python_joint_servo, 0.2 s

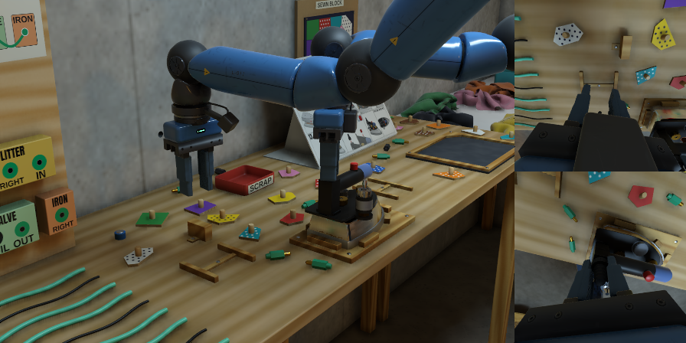R joints -49 38 58 0 -96 -168, 457 217 158, 0 0 -100, 60 -80 0, 25. L joints 22 34 62 0 -96 -22, 595 419 142, 0 0 -100, 0 -100 0, 33. Torso joints 845. Base. Camera -305 1007 536, 73 -60 -33, -64 -77 -2
right.servo_j([-0.854, 0.666, 1.004, 0.000, -1.668, -2.927])
right.gripper.move(0.025)
left.servo_j([0.376, 0.599, 1.074, 0.001, -1.676, -0.378])
left.gripper.move(0.033)
torso.move(0.845)
base.move(0.000, 0.000, 0.000)

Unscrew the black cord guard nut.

right.servo_j([-0.853, 0.664, 1.006, 0.000, -1.668, -2.933])
right.gripper.move(0.040)
